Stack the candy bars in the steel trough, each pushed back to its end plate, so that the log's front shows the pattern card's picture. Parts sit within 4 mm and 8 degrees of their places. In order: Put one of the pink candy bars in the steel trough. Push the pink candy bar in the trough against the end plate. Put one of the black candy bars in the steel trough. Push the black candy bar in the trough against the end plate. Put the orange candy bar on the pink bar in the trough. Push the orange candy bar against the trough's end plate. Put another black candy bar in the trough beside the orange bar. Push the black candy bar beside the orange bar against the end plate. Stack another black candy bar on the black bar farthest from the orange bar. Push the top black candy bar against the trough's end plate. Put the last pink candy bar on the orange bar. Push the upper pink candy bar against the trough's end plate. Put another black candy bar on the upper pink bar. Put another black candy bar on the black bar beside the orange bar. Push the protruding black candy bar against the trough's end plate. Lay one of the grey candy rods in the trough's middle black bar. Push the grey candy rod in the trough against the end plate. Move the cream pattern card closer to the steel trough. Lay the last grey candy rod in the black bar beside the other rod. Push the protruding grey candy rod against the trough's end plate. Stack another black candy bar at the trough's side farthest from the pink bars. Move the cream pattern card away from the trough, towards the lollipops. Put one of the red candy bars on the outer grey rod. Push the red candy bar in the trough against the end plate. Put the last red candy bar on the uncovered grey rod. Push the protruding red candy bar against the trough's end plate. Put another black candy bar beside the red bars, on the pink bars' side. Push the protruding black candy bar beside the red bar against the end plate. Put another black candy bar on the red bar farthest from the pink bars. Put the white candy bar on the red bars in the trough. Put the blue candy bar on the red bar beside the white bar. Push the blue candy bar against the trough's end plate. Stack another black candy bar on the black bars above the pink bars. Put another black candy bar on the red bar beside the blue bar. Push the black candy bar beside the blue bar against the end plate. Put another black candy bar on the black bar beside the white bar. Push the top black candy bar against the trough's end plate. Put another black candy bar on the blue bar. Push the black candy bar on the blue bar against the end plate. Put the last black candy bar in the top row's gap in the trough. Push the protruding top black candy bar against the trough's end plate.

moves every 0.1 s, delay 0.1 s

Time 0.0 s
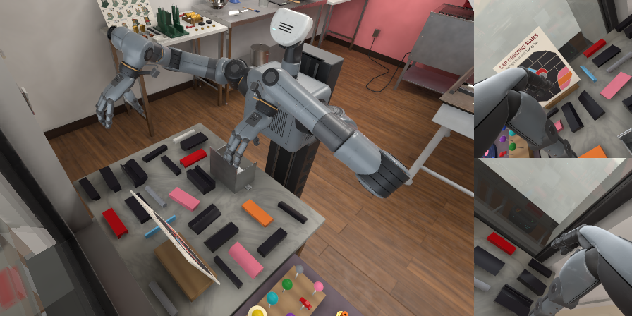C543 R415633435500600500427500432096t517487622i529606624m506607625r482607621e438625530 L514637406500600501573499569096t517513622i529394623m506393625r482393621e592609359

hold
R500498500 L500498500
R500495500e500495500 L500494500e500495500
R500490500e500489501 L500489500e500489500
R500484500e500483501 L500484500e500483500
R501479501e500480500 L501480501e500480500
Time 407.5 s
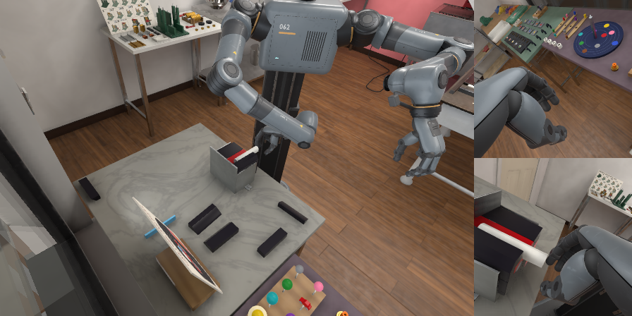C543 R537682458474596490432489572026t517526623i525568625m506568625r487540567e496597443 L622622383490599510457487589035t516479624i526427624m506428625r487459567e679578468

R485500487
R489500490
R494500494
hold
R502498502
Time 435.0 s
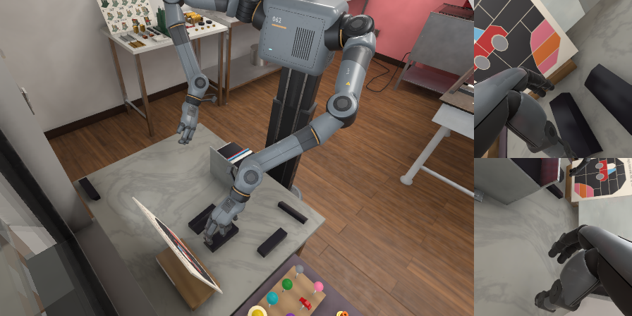C543 R455679472453588503513511401060t517508624i527585624m506586625r487540567e442566545 L500697374504600496572500569096t517513622i529394623m506393625r487459567e590613431

L500500500500500500500
hold
hold
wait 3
Li500499500
Lt500504499i501494498m500498499r500500503
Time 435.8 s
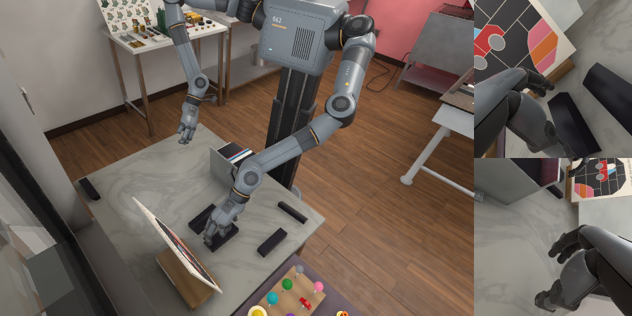C543 R455679472453588503513511401060t517508624i527585624m506586625r487540567e442566545 L500697374504600496572500569096t517513622i529394623m506393625r487459567e589614432

Lt500512494i502486492m500490494r500496520
Lt500520488i502483489m500482488r498466545
Lt500519486i502483487m500481486r494430541
Li502486488m500489491r493415516
Lt500506494m500492493
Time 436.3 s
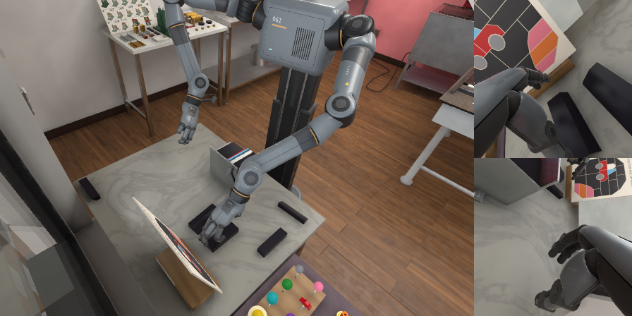C543 R455679472453588503513511401060t517508624i527585624m506586625r487540567e442566545 L500698374504600496572500569096t516533610i531376613m506375612r484414616e589614432

hold
Li500499498r499492495
L501502500t501496503i499506504m500505504r500503503
L502510501t500497502i500505503m500502501
L503518502t500499501i500501501m500501501r500502502
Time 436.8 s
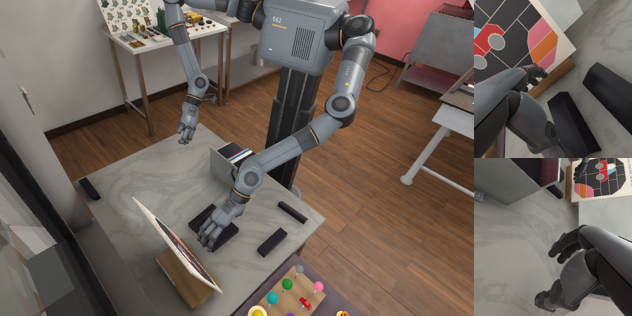C543 R455679472453588503513511401060t517508624i527585624m506586625r487540567e442566545 L500698374504600496572500569096t517534608i531373609m506372610r480372606e589614432

L502521502t500499500i500500501m500500501r500502502
L501519502t500495504i500502502m500502502r500504503
L501515502t500498503m500503503r500503503
L502510501t500496505i499506505m500506504r501505504
Lt500496504i499505504m500505504r501505504
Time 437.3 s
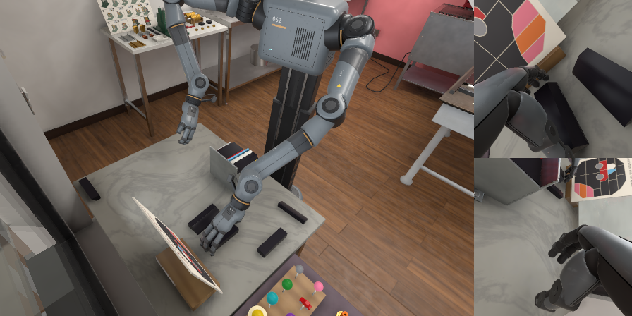C543 R455679472453588503513511401060t517508624i527585624m506586625r487540567e442566545 L501708375504600496572500569096t517530612i531376612m506374612r480377611e584618437

L500501501i499506504m500505504r501506504
Lt500497502i500501500m500505504r501505504
Lt500498501m500505503r501505503
Lt500498501m500505504r501505503
Lm500505504r501506503
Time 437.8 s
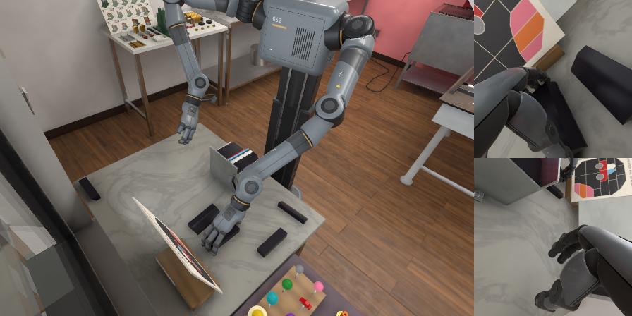C543 R455679472453588503513511401060t517508624i527585624m506586625r487540567e442566545 L501709375504600496572500569096t517526616i531379614m506382618r481385617e584619438

Lt500499500m500500499r501505503
Lt500497500m500499498r500505503
Lt500496501m500498498r500504502
Lt500495502r500505501
Lt500495503r500505500
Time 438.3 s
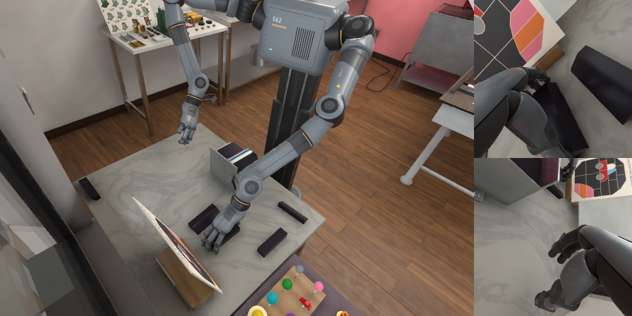C543 R455679472453588503513511401060t517508624i527585624m506586625r487540567e442566545 L501709375504600496572500569096t517521617i531379614m506382618r482393621e584619438

Lt500497502r501506500
Lt500493502i500504502m500503501r499490496
Lt500484504i500508504m500506502
Lt500477505i499512505m500508502
Li500511504m500509502
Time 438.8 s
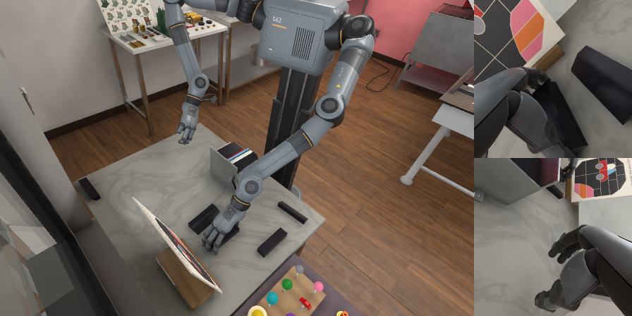C543 R455679472453588503513511401060t517508624i527585624m506586625r487540567e442566545 L501709375504600496572500569096t517515620i530382615m506382618r481387618e584619438

Li500511505m500510503r500500501
Lt501480504r500501500
Li500511504
Li500511504
hold
L500498500
L500492500
L500484501
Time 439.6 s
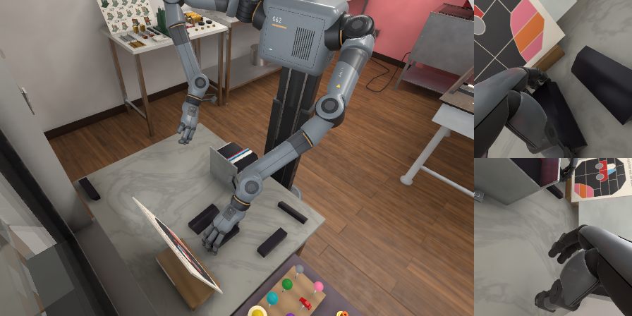C543 R455679472453588503513511401060t517508624i527585624m506586625r487540567e442566545 L501709375504600496572500569096t517514620i530382615m506383619r481387617e584619438

L500478504e518489485
L501475509
L503474515
L506474520
L508474524
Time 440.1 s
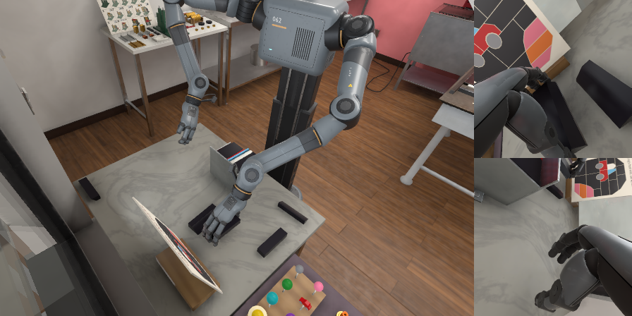C543 R455679472453588503513511401060t517508624i527585624m506586625r487540567e442567545 L501697379504600496572500569096t517514620i530382615m506383619r481387617e594614431

L510473527
L511471530
L511470533e525490494
L511470538e523490495
L511471543e520492497
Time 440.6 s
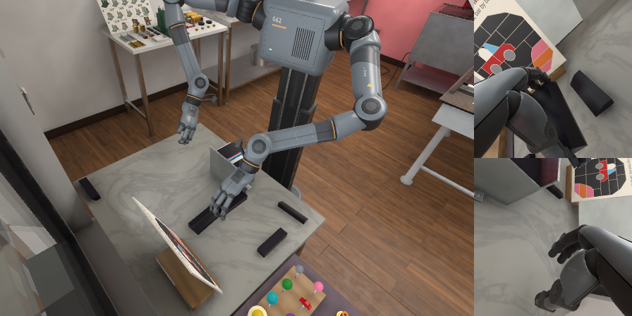C543 R455679472453588503513511401060t517508624i527585624m506586625r487540567e442566545 L507682394503600496572501569096t517514620i530382615m506383619r481387617e610611427

L509473546
L508475548
L506479550
L503484552e499504502
L501490554e493508503
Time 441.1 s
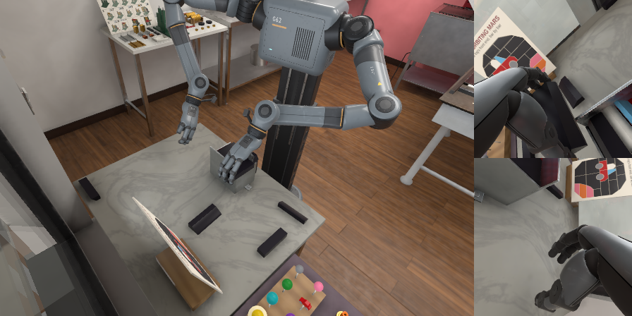C543 R455679472453588503513511401060t517508624i527585624m506586625r487540567e442566545 L512667419503600496572501569096t517514620i530382615m506383619r481387617e619609427

L498496554e487514506
L495503555e481518509
L493510553500501500500e478519511
L493516548t502480504i500510504m499510502
L494520540501501499500
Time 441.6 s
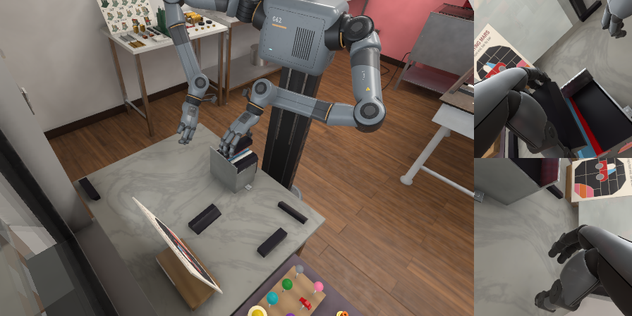C543 R455679472453588503513511401060t517508624i527585624m506586625r487540567e442566545 L511667449503600496572501569096t517514620i530382615m506383619r481387617e611617431

L497522530
L500519520
L501510509
hold
hold
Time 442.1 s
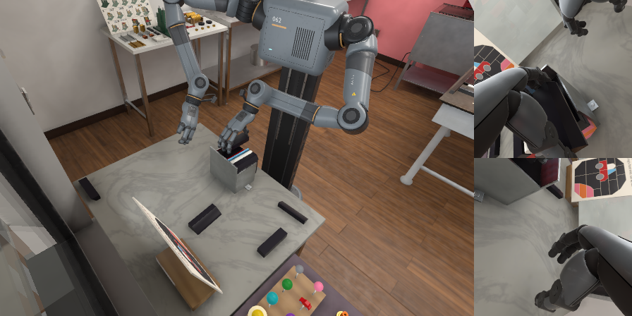C543 R455679472453588503513511401060t517508624i527585624m506586625r487540567e442566545 L509676463504600496573500568096t518514620i530382615m506383619r481387617e605625437

L500502501499500500500
L499505501498500500500
L498506500
L498506499499499500500
L499506499
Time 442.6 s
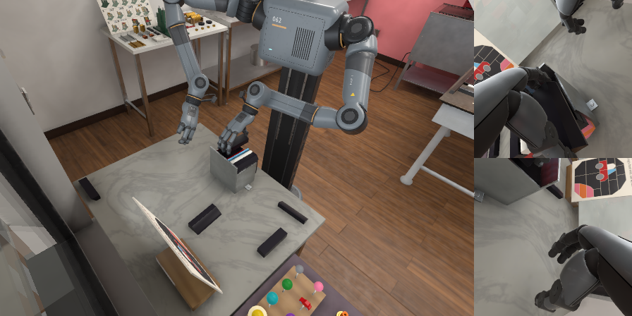C543 R455679472453588503513511401060t517508624i527585624m506586625r487540567e442566545 L509678464504600495573501568096t518514620i530382615m506383619r481387617e604626438

L500505500e499499499
L500503500
hold
L501500500
hold
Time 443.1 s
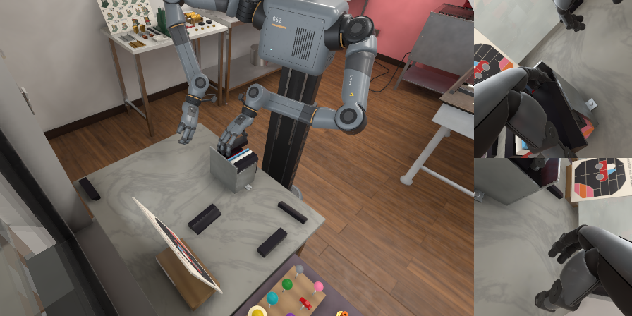C543 R455679472453588503513511401060t517508624i527585624m506586625r487540567e442566545 L508681463504600494572501569096t518514620i530382615m506383619r481387617e604626438

L500501500t500485504i500507504m499507502
Lt500495502i500502502m500502501
Lt500501500i500500499m500499500
Lt500501500i500499499m500499499r500498499
Lt500502500i500499498m500498498r500497498
Lt500502500i500498498m500498498r500496498
Lt500502500i500497498m500497498r500497498
hold
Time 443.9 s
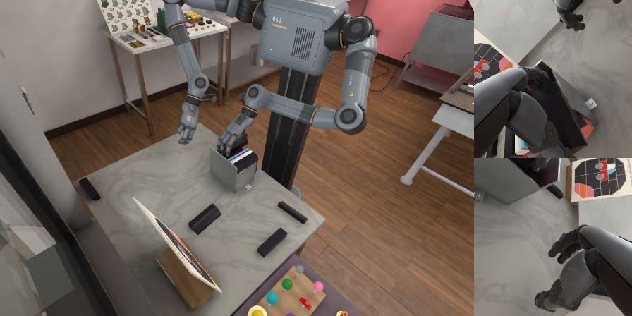C543 R455679472453588503513511401060t517508624i527585624m506586625r487540567e442567545 L508681463504600494572501569096t517519619i531380613m506380617r481384615e604626438

Li500500501m500499499
Li500503502
Li500504503
Li500504503
hold
L502498500497500503500t501499500i500503502
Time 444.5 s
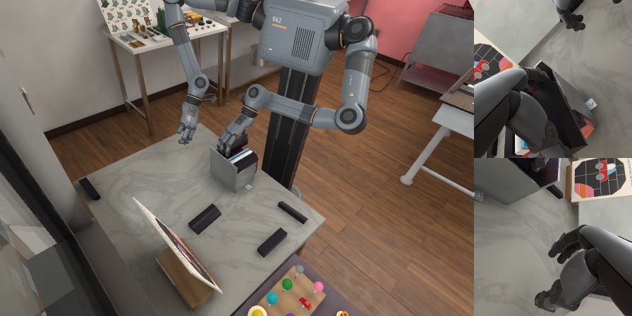C543 R455679472453588503513511401060t517508624i527585624m506586625r487540567e442566545 L508681463504600494572501569096t517520619i531380615m506379616r481382614e604626438

L502497498494500507500i500504501
L499494495491500510500
L496491493488500512500
L492490491487500513500
L489490490488501513500t500499500i500499500e498498498
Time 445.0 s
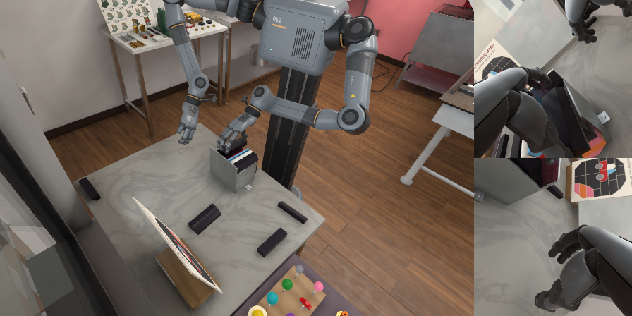C543 R455679472453588503513511401060t517508624i527585624m506586625r487540567e442566545 L507677460488597478570524567096t518520618i530385616m506378616r481382614e606626438

L489491491490501511500i500498500e497497497
L492494492493500508500e497498499
L494496495495500506500t499499501
L496497496496500504500
Lt500495503
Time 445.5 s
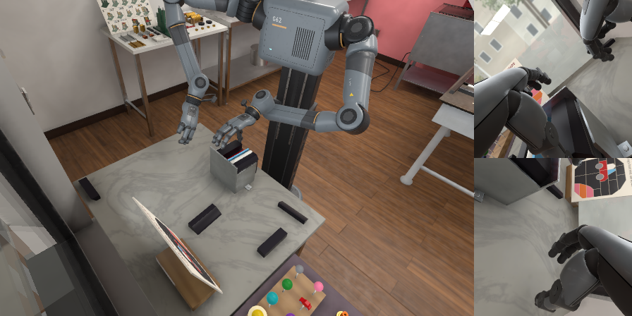C543 R455679472453588503513511401060t517508624i527585624m506586625r487540567e442566545 L502673456472589464565545561096t517524616i530382616m506378616r481382614e605625438

L499500498t500492503
L503499501t500491504
L507497505t500490504
R500500500 L508490506t501490504
L506485505
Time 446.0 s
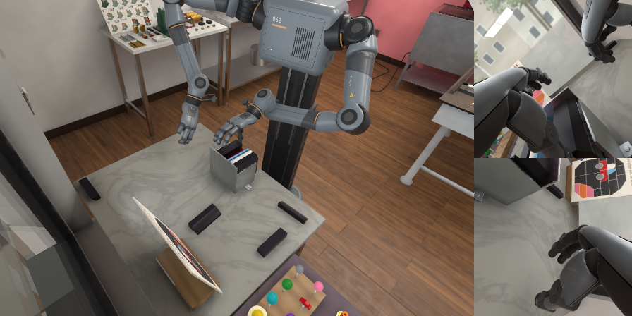C543 R455679472453588503513511401060t517508624i527585624m506586625r487540567e442566545 L503672457471588463564546561096t517518619i530383616m506378616r481382614e606626438

L503490503t501500500
Lt500509496i500499499r500497498
L500500500t499512495i500498499r500496497
Lt499511495i500497498
L502500498t499504498i500500501m500502501r500500501
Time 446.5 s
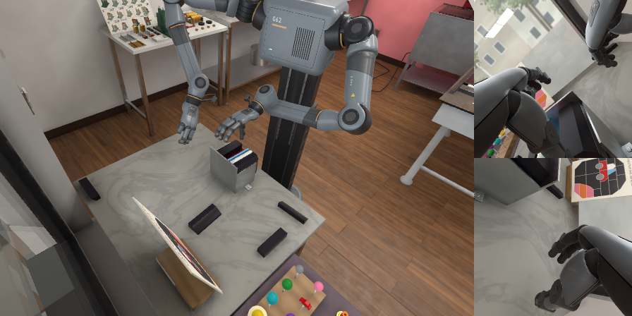C543 R455679472453588503513511401060t517508624i527585624m506586625r487540567e442566545 L505668458471588463564546561096t517523617i531381615m506378616r481380612e607626438

L508498492500498499500i500501501e505495495
L516495484501495497500e511492493
L521495476501494496500t500501500r500501500e518491492
R502499500500499500500 L525496469502493495500e523489492
R509492497500496499500 L528496463502491495500e526485491
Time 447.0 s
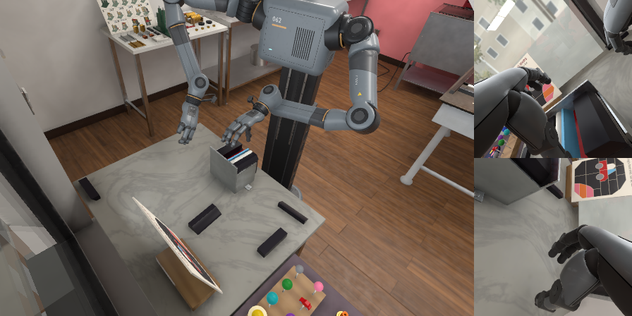C543 R455679473453588503513511401060t517508624i527585624m506586625r487540567e442567545 L512667450478590463562543566096t517526616i530382616m506380616r481380613e612623435

R517485494499493497500e500497511 L530496460502491495500e527482492
R525481492499490495500e500501516 L531496457502491494500e528480492
R532481490499488494500e500502513 L530496457502491494500e526480494
R539482486499485493500e500501502 L530496457502491495500e525478495
R544485484500484493500 L530497456502490495500e524478496
